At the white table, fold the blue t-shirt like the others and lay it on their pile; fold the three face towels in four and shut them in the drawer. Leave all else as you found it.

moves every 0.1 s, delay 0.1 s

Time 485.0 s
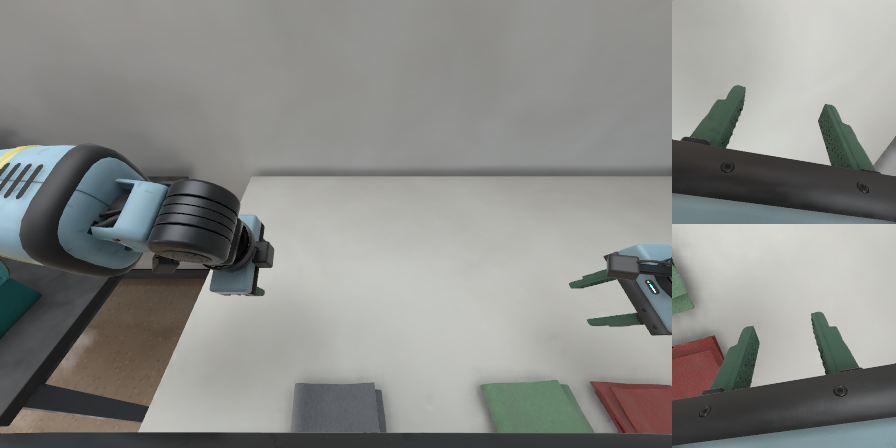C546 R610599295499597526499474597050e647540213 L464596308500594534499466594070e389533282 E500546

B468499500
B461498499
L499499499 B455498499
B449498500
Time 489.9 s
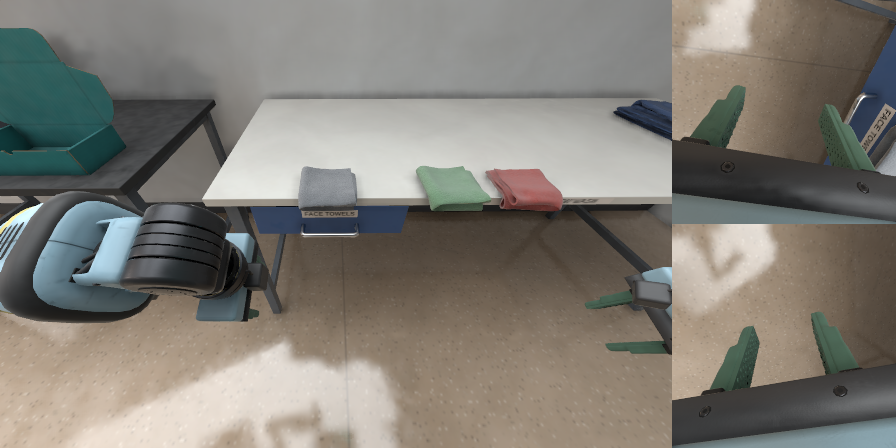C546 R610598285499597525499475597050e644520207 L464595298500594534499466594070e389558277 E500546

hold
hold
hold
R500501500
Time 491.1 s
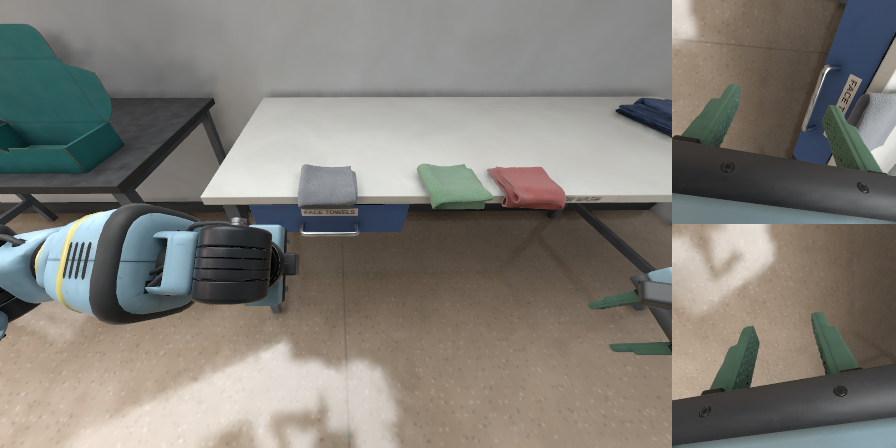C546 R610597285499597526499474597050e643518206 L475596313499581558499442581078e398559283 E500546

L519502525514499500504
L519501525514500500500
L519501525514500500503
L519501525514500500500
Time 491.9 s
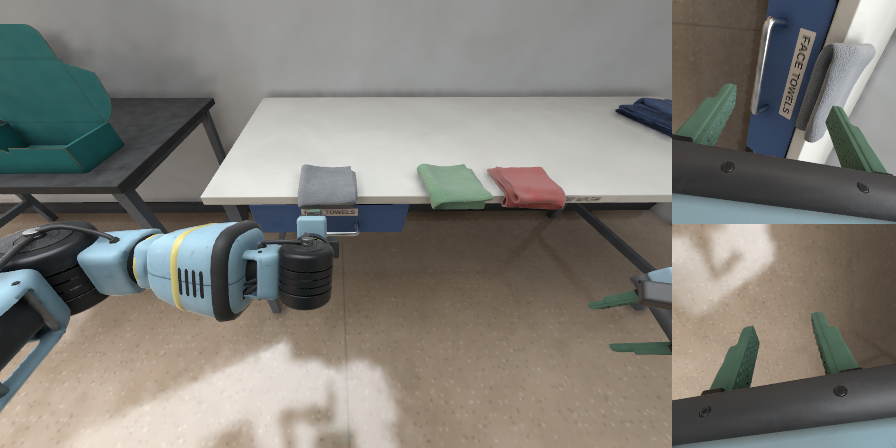C546 R610597285499597526499474597050e643518206 L490597335498556583499417556085e413563289 E500546

L508501525504501500500e508501502
L507501525504500500500e509499503
L506500521504500500500
L503500511
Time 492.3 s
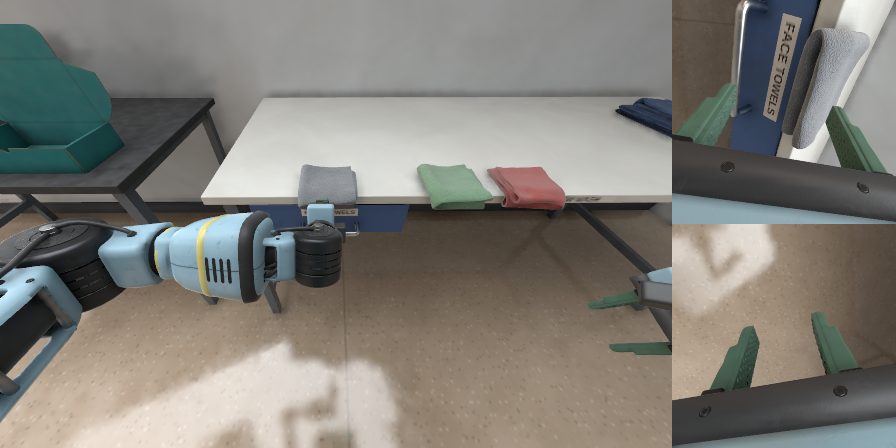C546 R610597285499597526499474597050e643518206 L493597347498551586499414551085e418562290 E500546

hold
hold
L500500511500500500505
L500501523500500500510
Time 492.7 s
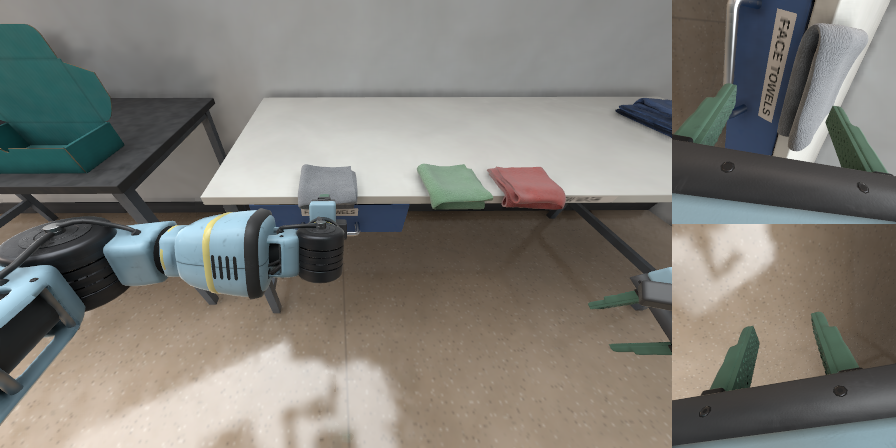C546 R610597285499597526499474597050e643518206 L493597349498550586499414550090e419562290 E500546

L501501527
L501501526
L500500522
L499500519
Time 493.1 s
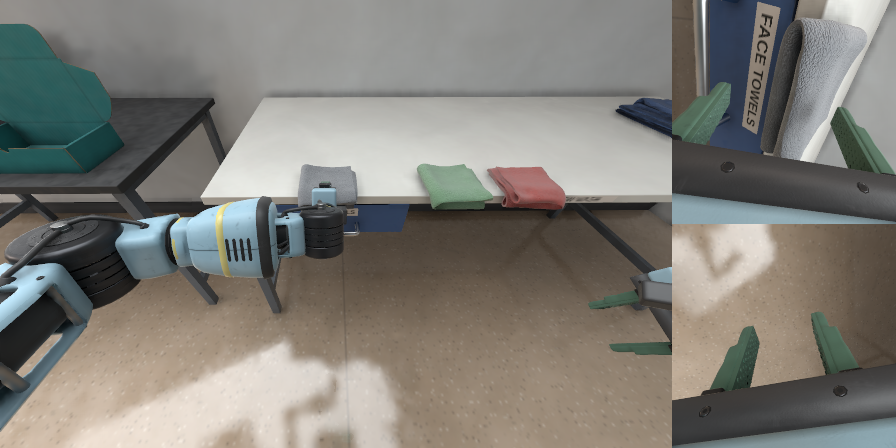C546 R610597285499597526499474597050e643518206 L493598360498550586499414550095e421562291 E500546

L500500516e504495502
L500500516
L500500517
L499500516
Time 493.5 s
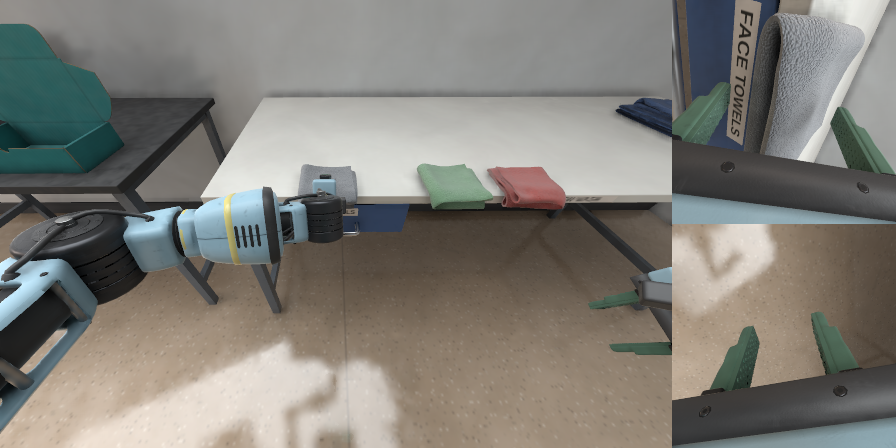C546 R610597285499597526499474597050e643518206 L493598367498550586499414550095e423561292 E500546

L500500509
hold
hold
hold
L500498499500500500488
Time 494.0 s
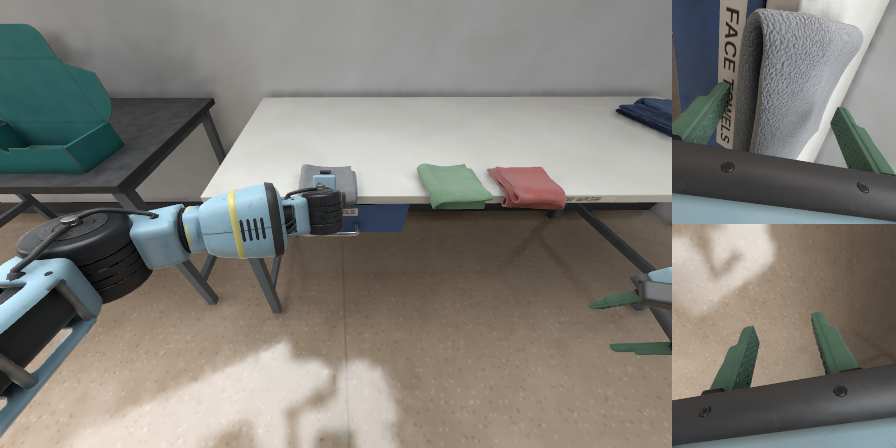C546 R610597285499597526499474597050e643518206 L493598370498550586499414550095e424561292 E500546

L500495497500500500476
L500494496
L499494497500500500479
L500494497
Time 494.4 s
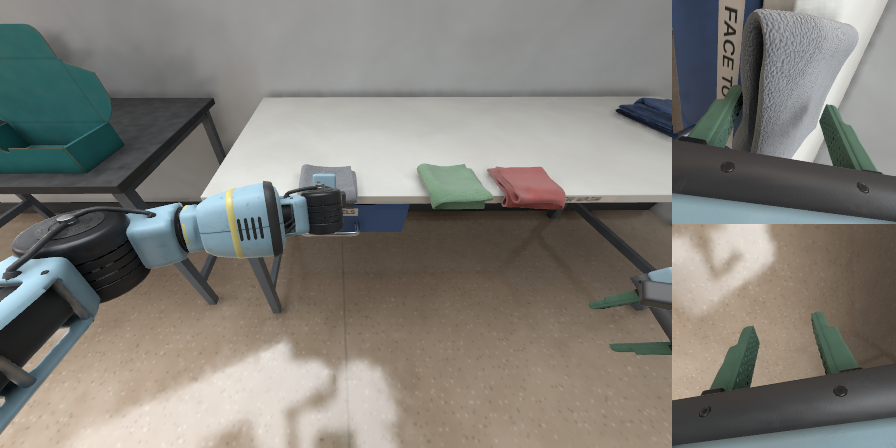C546 R610597285499597526499474597050e643518206 L493596369498550586499414550065e423560292 E500546

L500494497500500500489
L500496496
L500498496500500500489
L500500497
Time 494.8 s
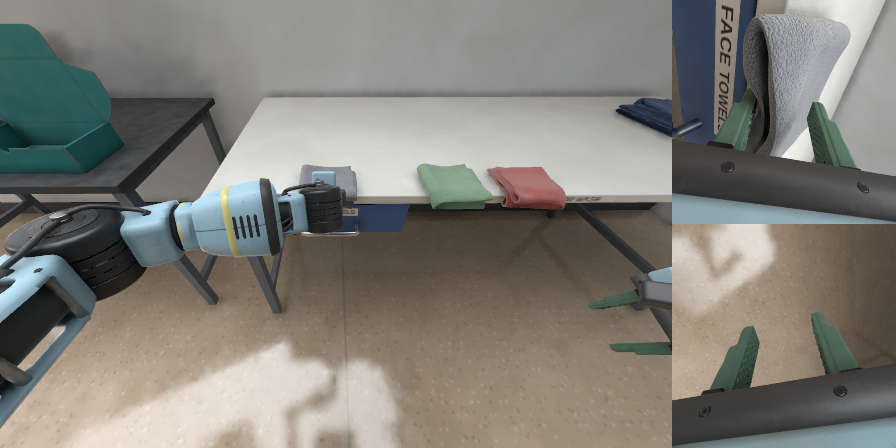C546 R610597285499597526499474597050e643518206 L493594368498550586499414550048e423559292 E500546

L500501497500500500490
L500502497
L500502497500500500490
L500502498500500500490
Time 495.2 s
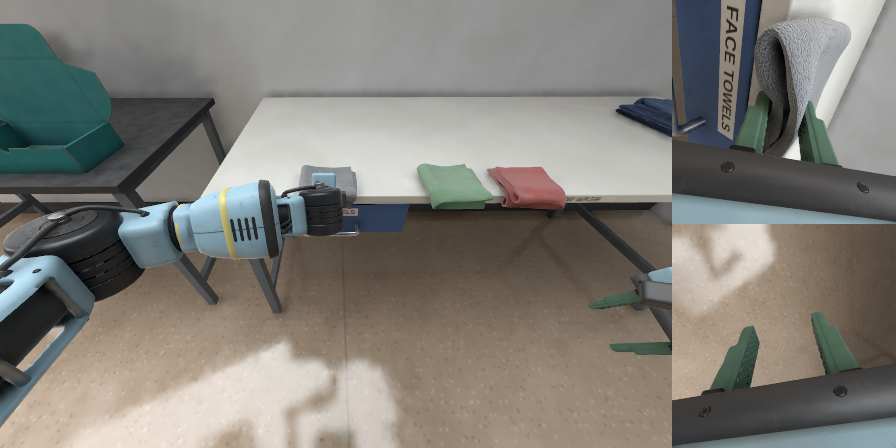C546 R610597285499597526499474597050e643518206 L493594366498550586499414550027e422559292 E500546

L500502498500500500490
L500502498500500500490
L500502498500500500490
hold
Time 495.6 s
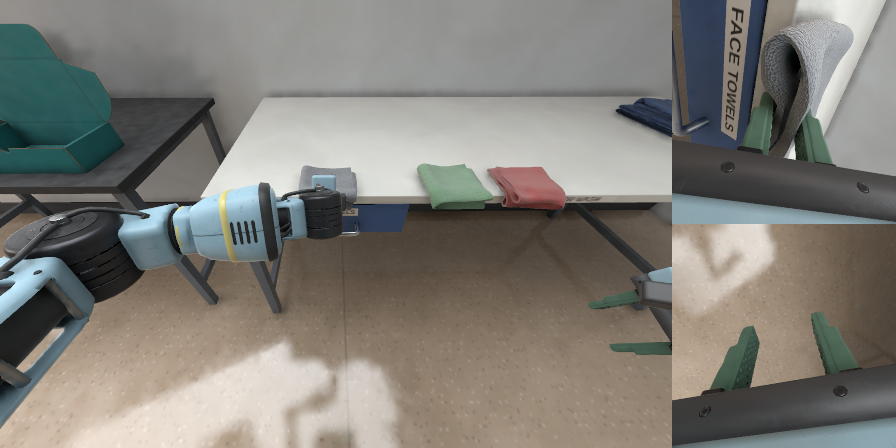C546 R610597285499597526499474597050e643518206 L493595365499550587499413550020e422560292 E500546

L500501499
L500501499499500500493
L500501500499500500494
L500501500499500500494
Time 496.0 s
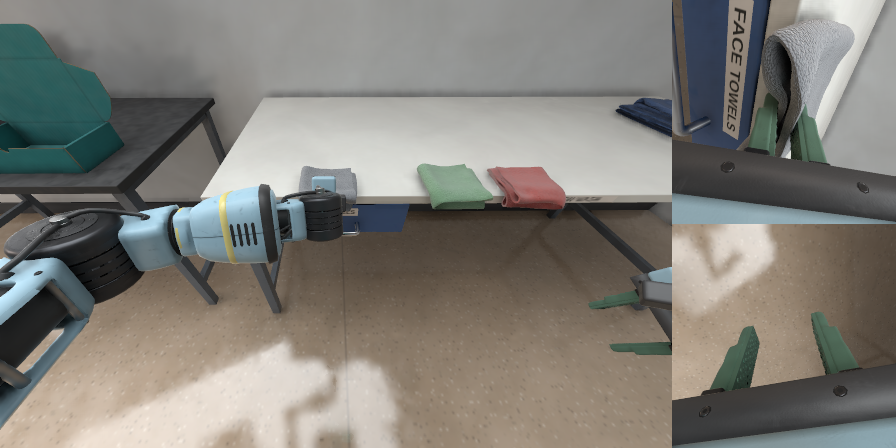C546 R610597285499597526499474597050e643518206 L493595365499550587499413550012e422560292 E500546

L500501500499500500494
L500501500499500500494
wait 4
R489501507503500500500 L500496499
R478501515506500500500 L500490498
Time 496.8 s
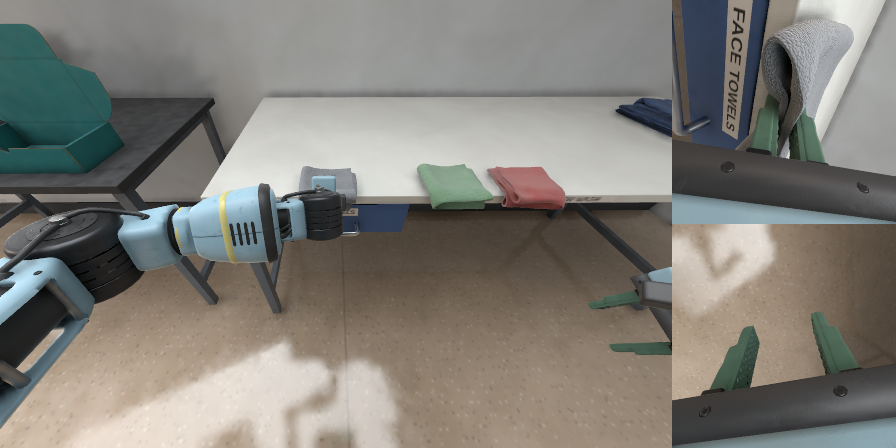C546 R610597285499597526499474597050e643518206 L493595365499550587499413550011e422560292 E500546

R473502518506500500500 L499487498
R473502518506500500497 L499486498e498490501
R473501518507500500500 L500486497e498490501
R474501518507500500500 L499485497e498491501
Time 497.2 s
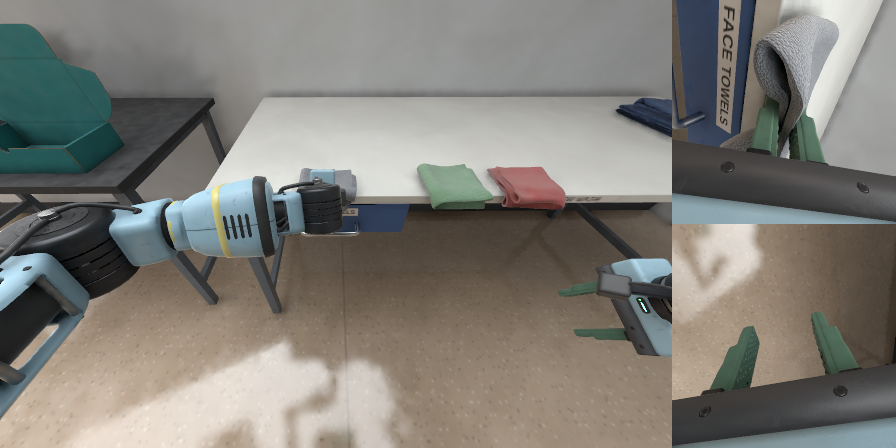C546 R600598292499594534499466594047e646530214 L493590364499551586499414551011e421557292 E500546

R474502518507500500500 L494482495e492490500
R473502518507500500500 L488478493499499500500
R473501517507500500500 L484476492498499500500
R474501517507500500500 L484477491
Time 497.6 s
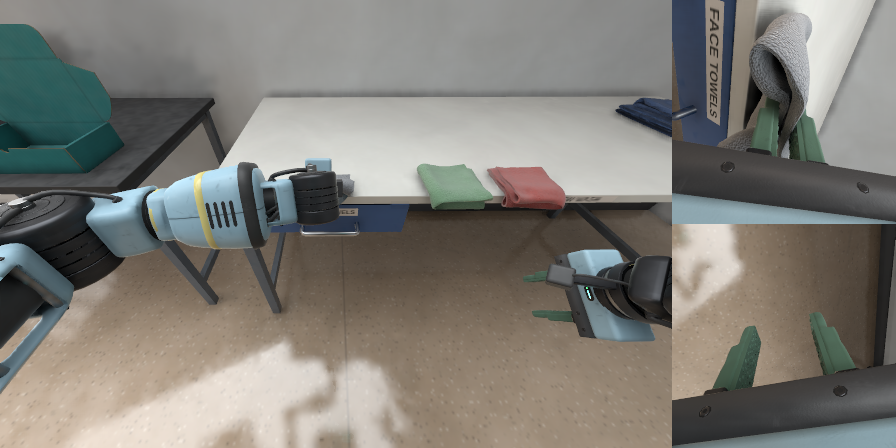C546 R588599300499590543499457590047e646552224 L490582362498551586499414551011e418553292 E500546

R474501518507500500500 L484477491498500500500
R474501518507500500500 L484478491
R473502518507500500500 L479484489498500499500
R474502517507500500497 L473491488e473493490
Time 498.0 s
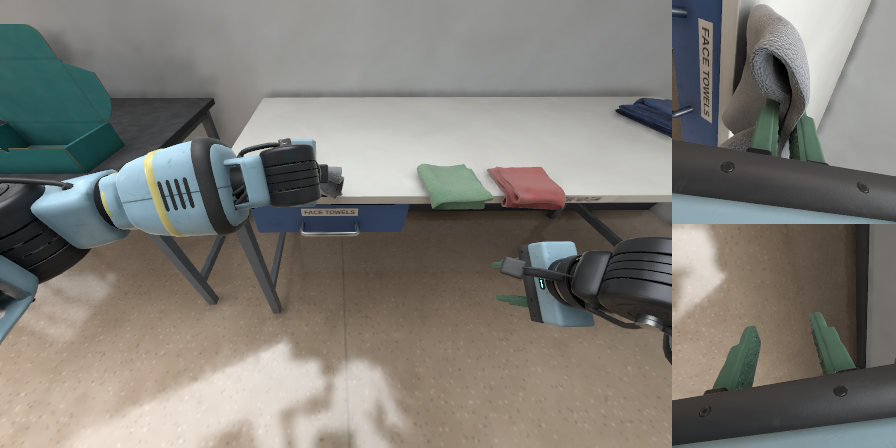C546 R576599307499585552499448585047e639571236 L483572358498553585499415553011e411548290 E500546

R473501517507500500500 L468494488499500500500e469494487
R473501517506500500500 L469494488499500500500e471495486
R470503517506500500500 L469494487498500500500
R468506515505500500500 L469494487
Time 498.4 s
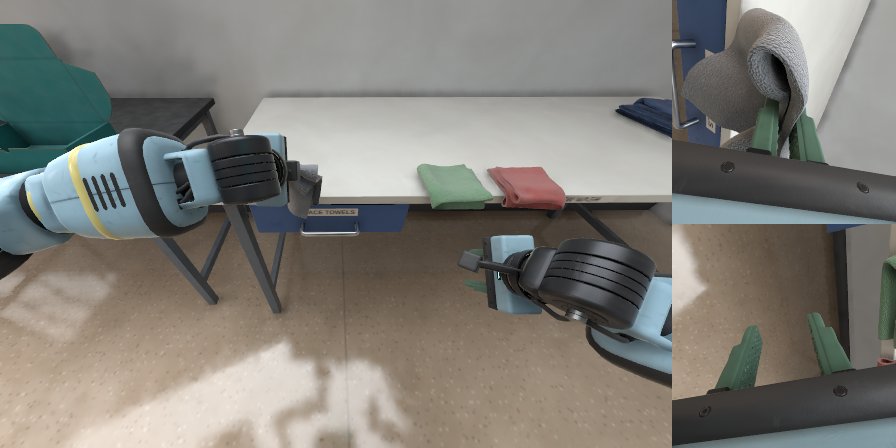C546 R565600315498580560499440580044e629582247 L471569352499554584499416554011e398546285 E500546

R467507514505500500500 L469494487498500500500
R467507515505500500500 L469495487
R467506515505500500500 L469495488498500500500
R467506514505500500497 L469495488
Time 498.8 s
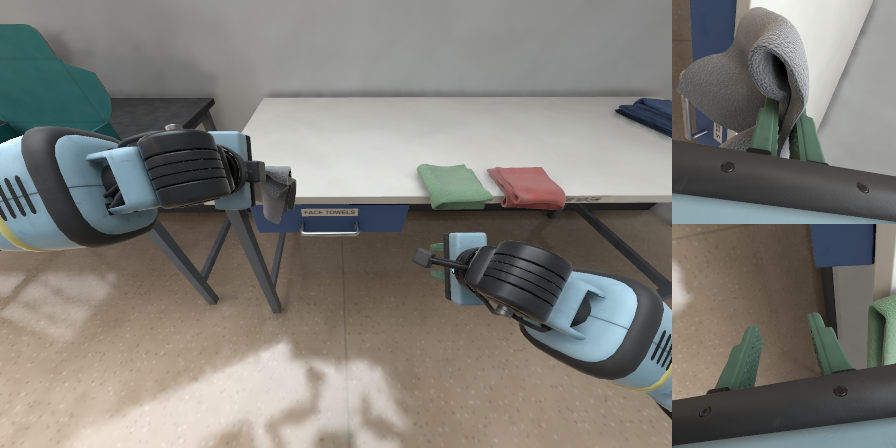C546 R551603321499575566498434575044e617590256 L458566347499556583499417556011e386545277 E500546

R467506514505500500500e477502521 L470494487498499500500
R466507514505500501500e481492525 L471494487e477493477
R467506514505500501500e485480529 L482497493499500500500
R466506514504500500500e485471533
